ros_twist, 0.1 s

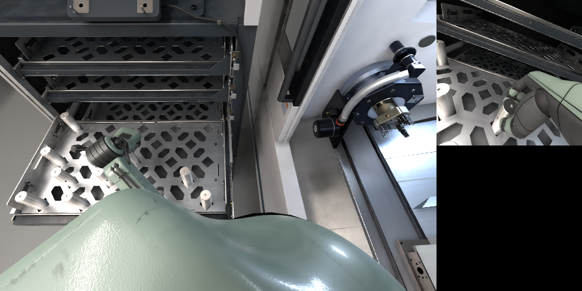R 117 599 134, -15 22 -96, 82 58 1, 30, tips 19 31 148, 31 80 150, 8 80 150, -14 52 67. Base. Head 45 57. Camera 80 52 811, 38 38 -84, 71 -71 0

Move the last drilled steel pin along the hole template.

twist: {linear: {x: -0.004, y: -0.048, z: 0.109}, angular: {x: 0.02, y: -0.03, z: 0.04}}
gripper: {position: 0.015}
thumb: {thumb_x: 0.000, thumb_y: 0.017, thumb_z: -0.005}
index: {index_x: -0.002, index_y: -0.019, index_z: -0.004}
middle: {middle_x: -0.005, middle_y: -0.014, middle_z: -0.004}
ring: {ring_x: 0.000, ring_y: 0.000, ring_z: 0.000}
cmd_vel: {linear: {x: 0.000, y: 0.000}, angular: {z: 0.00}}
head: {pan: 0.00, tilt: 0.00}
